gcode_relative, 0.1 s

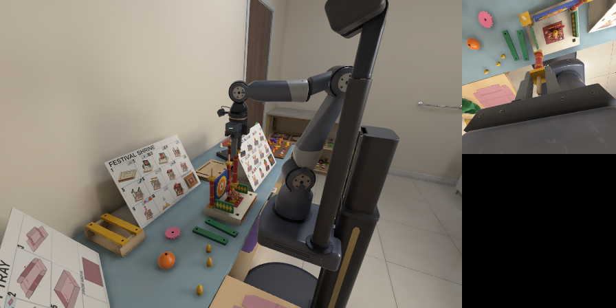R 290 94 319, 1 0 -100, -1 -100 0, 25. Base. Camera -4 801 632, 37 -84 -39, -91 -42 3

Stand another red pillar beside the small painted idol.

G91 G1 X-6.9 Y2.2 Z-22.1 A0.0 B0.0 C0.0 S1.9
